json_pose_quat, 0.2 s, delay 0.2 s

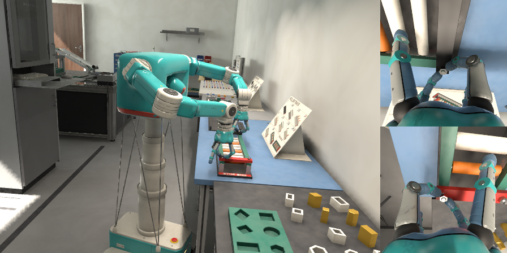R 448 -243 75, 1 1 -100, 92 -40 1, 14, tips 0 -15 110, 85 0 117, 0 13 110, -82 0 118. L 445 184 76, 0 0 -100, -92 40 0, 14, tips 0 14 110, 81 0 119, 0 -13 110, -85 0 117. Base. Camera 696 -1468 559, -30 91 -27, 94 33 6
{"right": {"position": [0.448, -0.243, 0.075], "rotation": [0.000, -0.837, -0.547, -0.008], "gripper": 0.014, "thumb": [0.000, -0.015, 0.110], "index": [0.085, 0.000, 0.117], "middle": [0.000, 0.013, 0.110], "ring": [-0.082, 0.000, 0.118]}, "left": {"position": [0.445, 0.184, 0.076], "rotation": [0.001, 0.548, -0.836, 0.002], "gripper": 0.014, "thumb": [0.000, 0.014, 0.110], "index": [0.081, 0.000, 0.119], "middle": [0.000, -0.013, 0.110], "ring": [-0.085, 0.000, 0.117]}, "base": [0.000, 0.000, 0.000]}

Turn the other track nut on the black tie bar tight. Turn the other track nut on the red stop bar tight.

{"right": {"position": [0.449, -0.242, 0.076], "rotation": [-0.001, -0.521, -0.854, -0.006], "gripper": 0.015, "index": [0.084, 0.000, 0.117], "middle": [0.000, 0.014, 0.109]}, "left": {"position": [0.445, 0.183, 0.076], "rotation": [0.000, 0.852, -0.523, 0.001], "gripper": 0.017, "thumb": [0.000, 0.015, 0.110], "index": [0.088, 0.000, 0.115], "middle": [0.000, -0.015, 0.110], "ring": [-0.091, 0.000, 0.114]}}
